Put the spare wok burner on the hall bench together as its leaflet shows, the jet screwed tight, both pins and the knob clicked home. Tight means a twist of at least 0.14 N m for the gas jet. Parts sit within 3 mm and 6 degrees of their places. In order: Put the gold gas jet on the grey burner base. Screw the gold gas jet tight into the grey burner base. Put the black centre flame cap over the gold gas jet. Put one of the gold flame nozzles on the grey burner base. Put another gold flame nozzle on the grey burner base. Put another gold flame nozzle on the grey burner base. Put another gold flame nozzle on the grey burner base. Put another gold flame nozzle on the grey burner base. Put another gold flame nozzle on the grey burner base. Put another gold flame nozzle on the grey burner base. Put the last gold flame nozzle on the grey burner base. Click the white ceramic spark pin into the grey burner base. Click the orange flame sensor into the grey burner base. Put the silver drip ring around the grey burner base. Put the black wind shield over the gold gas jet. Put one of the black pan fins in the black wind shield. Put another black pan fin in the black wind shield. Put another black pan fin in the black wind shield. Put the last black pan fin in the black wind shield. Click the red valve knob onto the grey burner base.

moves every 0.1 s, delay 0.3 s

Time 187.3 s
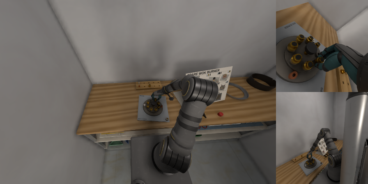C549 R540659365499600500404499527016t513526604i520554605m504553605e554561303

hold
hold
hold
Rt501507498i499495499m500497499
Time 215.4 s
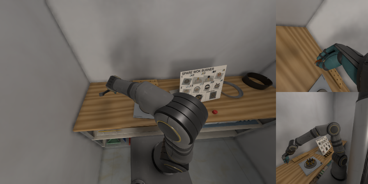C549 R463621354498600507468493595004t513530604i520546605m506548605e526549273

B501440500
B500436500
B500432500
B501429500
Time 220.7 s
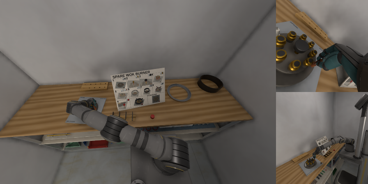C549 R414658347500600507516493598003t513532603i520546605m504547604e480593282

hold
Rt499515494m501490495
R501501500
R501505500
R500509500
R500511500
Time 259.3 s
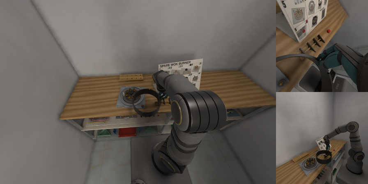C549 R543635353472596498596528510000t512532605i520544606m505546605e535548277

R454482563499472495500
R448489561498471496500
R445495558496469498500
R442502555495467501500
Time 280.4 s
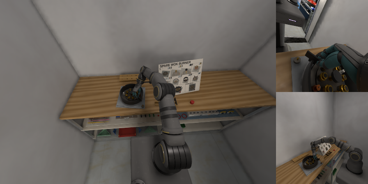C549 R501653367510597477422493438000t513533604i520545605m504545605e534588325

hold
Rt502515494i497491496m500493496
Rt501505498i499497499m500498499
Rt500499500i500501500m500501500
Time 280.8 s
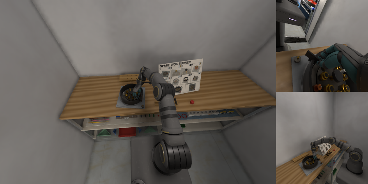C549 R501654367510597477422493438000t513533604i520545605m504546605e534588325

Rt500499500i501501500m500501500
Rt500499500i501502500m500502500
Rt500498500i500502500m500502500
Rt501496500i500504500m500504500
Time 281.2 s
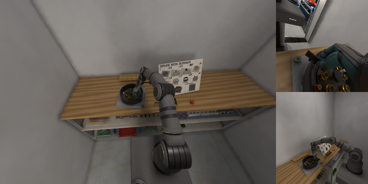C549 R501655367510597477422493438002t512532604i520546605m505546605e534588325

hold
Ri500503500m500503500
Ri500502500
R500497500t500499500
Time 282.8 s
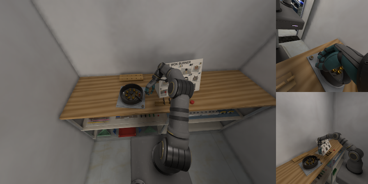C549 R529643368501597476407492463014t513527604i520552605m506553605e550576317

R544534500501517500500
R525534500501512500500
R510526500
R504514500
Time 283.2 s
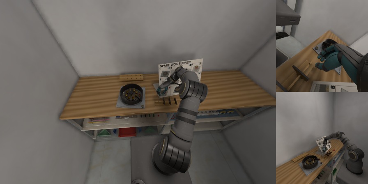C549 R552647368493597478401491491014t513527604i520552605m506553605e561576314

hold
hold
hold
R499502500
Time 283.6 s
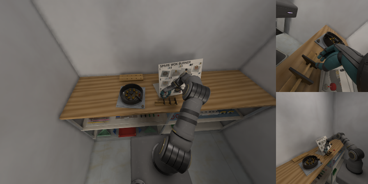C549 R558656368491597480400491501014t513527604i520552605m506553605e565579315

R499505500
R499514500
R500520500e499510507
R500518500
R500511500
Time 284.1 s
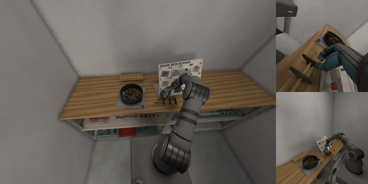C549 R558657368491598480400491501014t513527604i520552605m506553605e565580315

hold
hold
hold
hold
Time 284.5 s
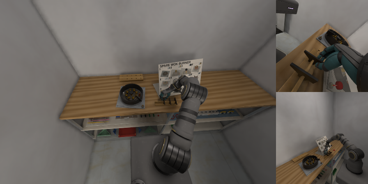C549 R558663368491597480400491501014t513527604i520552605m506553605e565582316

Rt500504500i500496500m500495500
hold
Ri499496500m500495500
Rt500503500i499495500m500495500
Rt499503500m500495500
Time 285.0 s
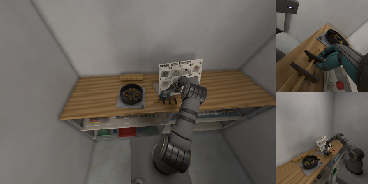C549 R558663368491598480400491501010t513528604i521550605m506550605e565582317

Rt499503500i500495500m500495500
Rt500503499i500498499m500498499
Rt501512496i499495498m499495497
Rt502519492i498492496m499492495
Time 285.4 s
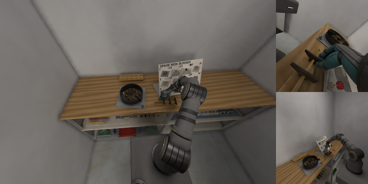C549 R558663368491598480400491501003t513530605i520546606m506545606e565582317

Rt503521491i498491496m499491495
R500490500t503521491i497490496m499490495
R500474500
R496456503500503500500
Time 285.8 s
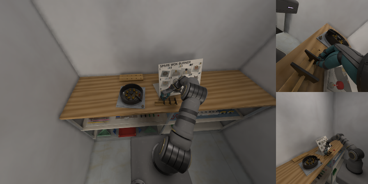C549 R558663368491598480400491501000t513532604i520545605m506544605e565582317

R489443508500506500500t502520491
R475446518499513500500
R459461529499520500500
R446479538500527500500
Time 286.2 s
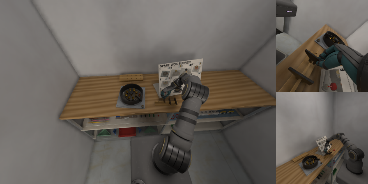C549 R557655369491598480400491503000t513532604i519545605m507544605e564579315

R440491543500532500500
R437496544500535500500
R437498545500536501500
R437500545501535501500
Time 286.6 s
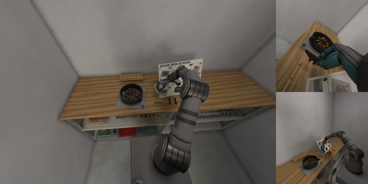C549 R544643378487598482403492525000t513532604i519545605m507544605e559573312

R437501544501533500500
R445507539501527500500
R458515529501520500500m497489494
R474517519501513500500
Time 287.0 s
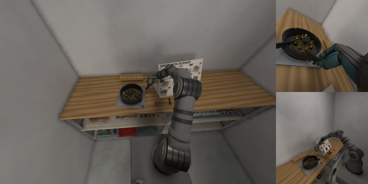C549 R524642393481597488420492559000t513532604i519545605m507544605e551570313

R487513510
Ri499489495m501491495
hold
hold
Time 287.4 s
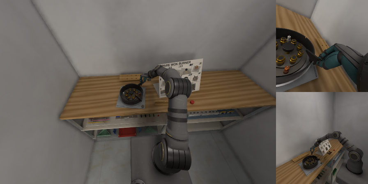C549 R510646402479597492435492575000t513533604i519545606m503543605e544572315

hold
R501500500502499500500
R501500500503498500500t501520491i497491496m497489494
R501501500503498500500
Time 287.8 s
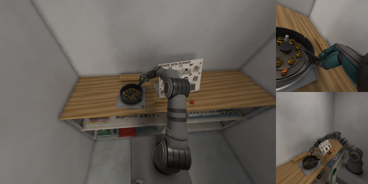C549 R510647402479598493436492576000t514532604i521544605m507544605e543573316

R501504500
R501507500
R500511500
R500513500
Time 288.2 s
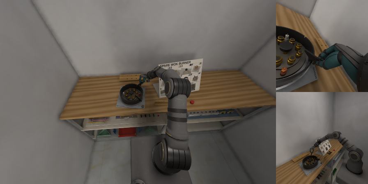C549 R510647403479598495435490575000t514532604i520545605m507544605e543573316

R500513500
R501509500
hold
hold
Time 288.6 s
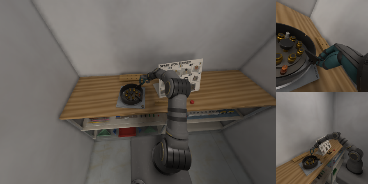C549 R510651403479598496434489575000t514532604i520545605m507544605e544574317

hold
R499499499
R499495499
hold
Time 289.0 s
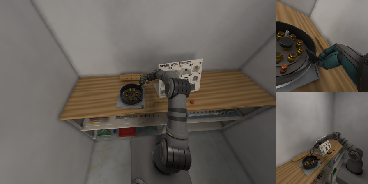C549 R510652403479598496435489575000t514533604i520545605m507544605e544575318

R500496500
R500498501
R500500501
R500503501
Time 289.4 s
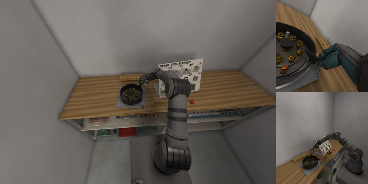C549 R510651403479598496434489575000t514532604i520545605m507544605e544574317

R500506500
hold
hold
hold
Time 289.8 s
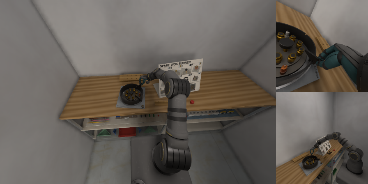C549 R510652403479598496434489575000t514532604i520545605m507544605e544574317

R500499499
R500496499
R500495499
R501496499
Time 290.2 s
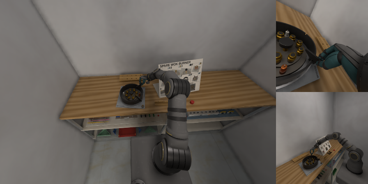C549 R510652403479598496434489575000t514533604i520545605m507544605e544575318

R502498499
R502500499
R501503500
R501506500
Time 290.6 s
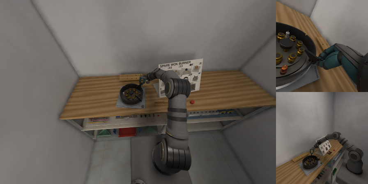C549 R510651403479598496434489575000t514532604i520545605m507544605e544574317

hold
hold
hold
hold
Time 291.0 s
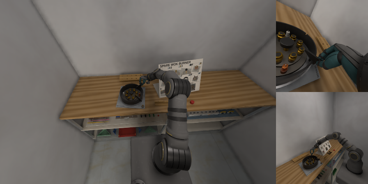C549 R510652403479598496434489575000t514532604i520545605m507544605e544574317

R500503500m497488493
R500506500
hold
hold
hold
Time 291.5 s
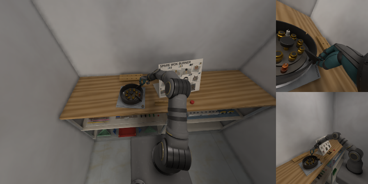C549 R510653402479598496434489575000t514533604i520545605m507544605e544575318

Rt501515494i499493497m499492495
Rt500505498i500498499m500497498
Rt500499500i500501500m500501500
Rt500499500i499501500m500501500
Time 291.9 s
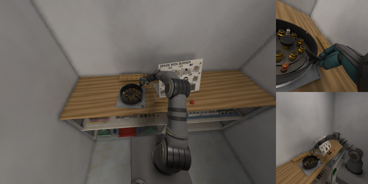C549 R510654403479598496434489575000t514533604i520545605m506544605e545575318

Rt500499500i499502500m500502500
Rt500498500i500502500m500502500
Rt500495500i500506500m500507500
Rt500495500m499506500
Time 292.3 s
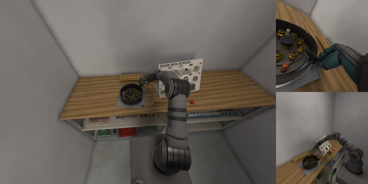C549 R510654403479598496434489575003t514531604i520546605m506546606e545575318

R501500500t499497500
hold
R501497500500501500500
R500482500500506500500
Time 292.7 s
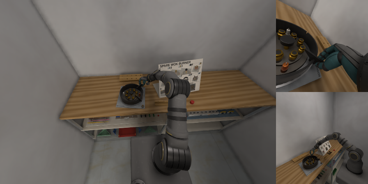C549 R510654402479598496434489575012t513527604i520551605m506551605e545575318

R501464499500512500500
R506446497499521501500
R514436495499529502500
R530440491498536502500
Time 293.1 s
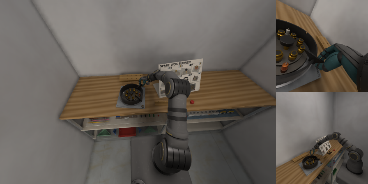C549 R510653403479598496436489576015t513525604i520553605m505553605e544575317

R546451487499540503500
R559468484499543503500
R565483481499544503500
R565493478499545503500
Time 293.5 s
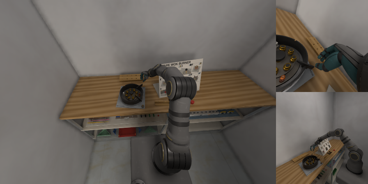C549 R514635401477597501459490591015t513525604i520553605m505553605e541562306

R562498474500545503500
R558500469500545503500
R553500465501544502500
R546500462501541502500
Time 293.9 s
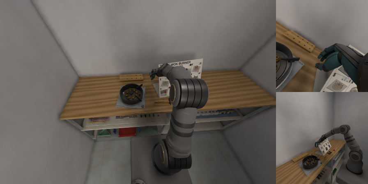C549 R533627396477597511507490599015t513525604i520553605m505553605e539554293

R540500461501539502500e470496475
R536501458501538501500
R536505452502540501500
R534511449503542500500
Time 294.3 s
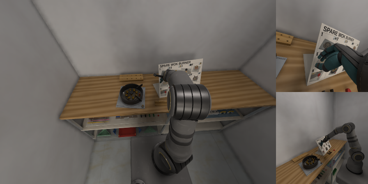C549 R551627386481596522553491584015t513525604i520553605m505553605e533550284

R531525450503544500500
R526540457503543500500
R519556469502539499500
R513563481502534499500
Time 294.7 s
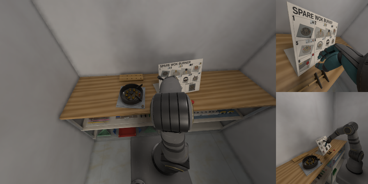C549 R562630371490595530584492554015t513525604i520553605m505553605e519551277

R508560490501525499500
R504547495500517500500
R502529497
hold
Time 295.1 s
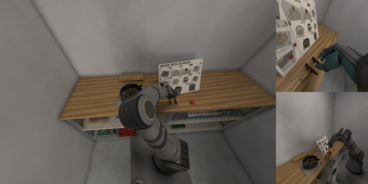C549 R569645360504594535599491512015t513525604i520553605m505553605e500564285

hold
R501500500500501500500
hold
hold
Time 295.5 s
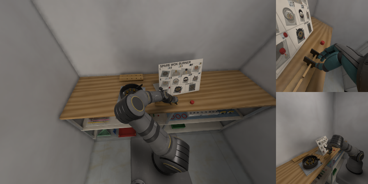C549 R570657359509594534600491497015t513525604i520553605m505553605e495574293

R501502501
R501505502
R501513501
R501520501
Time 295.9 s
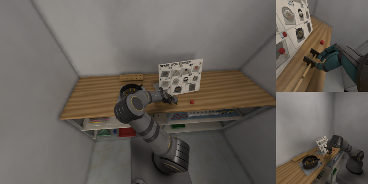C549 R570657359510594534600491496015t513525604i520553605m505553605e495574293

R501518500
R501512500
hold
hold
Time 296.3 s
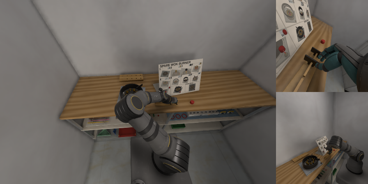C549 R571660359510594534600491496015t513525604i520553605m505553605e494576295

hold
hold
Rt500505500i500495500m500495500
hold
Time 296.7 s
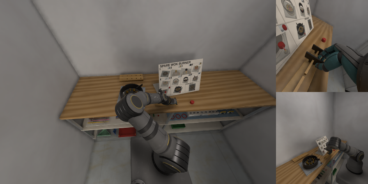C549 R571663359510594534600491496015t513525604i520553605m505553605e494578296

Ri500495500m500494500
Rt500504500i500494500m500494500
Rt500504500i500494500m500494500
Rt500501500m500497499
Rt501508497i499496498m500497497
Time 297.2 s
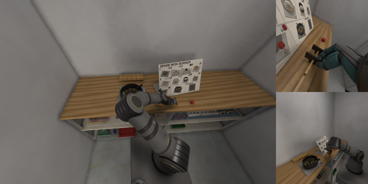C549 R571663359510594534600491496005t513530604i520548606m505547606e494578296

Rt502516493i498494496m499494495
Rt503522490i498491495m499491495
Rt502520491
R501490500t502519492
